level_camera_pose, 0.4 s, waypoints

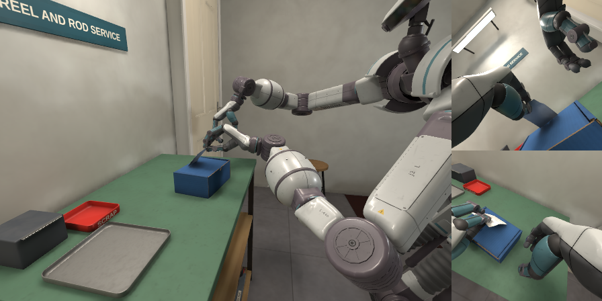R 2 223 1034, 15 95 -27, -97 20 17, 45, tips 21 25 153, 30 90 155, 6 91 155. L -69 224 882, -87 48 13, 43 86 -26, 0, tips 22 -49 153, 29 -65 154, 6 -64 154. Base. Camera 1211, 0 27 96, 100 1 0
R501556508515595473403520517045t500500500i500500500m500500500 L483556471413548513543586474000t500500500i500500500m500500500 B500500500

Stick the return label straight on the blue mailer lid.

R493558504521597486402520495026t500508500i500489500m500489500 L486562470420559510554578469000t503484494i500509497m501506497
